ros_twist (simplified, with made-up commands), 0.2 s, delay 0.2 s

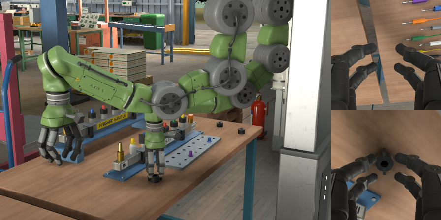R 363 118 38, 0 0 -100, -63 77 0, 27, tips 18 -22 147, 18 22 147, -18 22 147, -18 -23 146. L 426 495 203, 0 0 -100, 17 99 0, 28, tips 18 22 147, 18 -22 146, -18 -22 147, -18 22 147. Base. Camera -379 1342 633, 48 -84 -26, -87 -50 0

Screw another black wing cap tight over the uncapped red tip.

right_twist: {linear: {x: 0.000, y: 0.000, z: -0.011}, angular: {x: 0.00, y: 0.00, z: 0.00}}
right_gripper: {position: 0.012}
right_thumb: {thumb_x: 0.000, thumb_y: 0.016, thumb_z: 0.000}
right_index: {index_x: 0.000, index_y: -0.015, index_z: 0.000}
right_middle: {middle_x: 0.000, middle_y: -0.015, middle_z: 0.000}
right_ring: {ring_x: 0.000, ring_y: 0.012, ring_z: 0.000}
left_twist: {linear: {x: 0.000, y: 0.000, z: 0.000}, angular: {x: 0.00, y: 0.00, z: 0.00}}
left_gripper: {position: 0.028}
left_thumb: {thumb_x: 0.000, thumb_y: 0.000, thumb_z: 0.000}
left_index: {index_x: 0.000, index_y: 0.000, index_z: 0.000}
left_middle: {middle_x: 0.000, middle_y: 0.000, middle_z: 0.000}
left_ring: {ring_x: 0.000, ring_y: 0.000, ring_z: 0.000}
cmd_vel: {linear: {x: 0.000, y: 0.000}, angular: {z: 0.00}}
